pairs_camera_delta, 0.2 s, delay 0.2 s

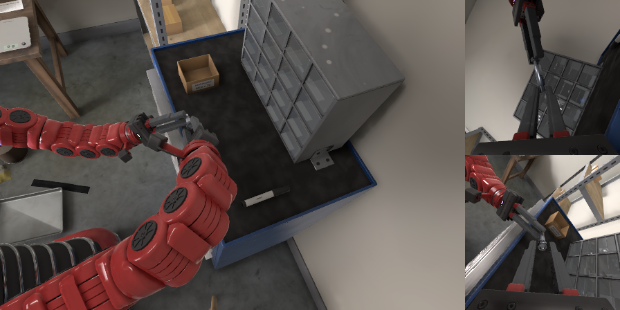R -94 -62 618, -24 -45 86, 57 -78 -26, 24. L -124 -91 685, 92 -21 -34, 39 68 62, 12. Camera 699, 8 -43 -90

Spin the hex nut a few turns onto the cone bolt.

R: position x=-1 y=+0 z=+1 rotation rx=+15.3 ry=+28.0 rz=-54.5 | L: position x=+0 y=+0 z=+0 rotation rx=+0.0 ry=+0.1 rz=+0.0 grip=-12
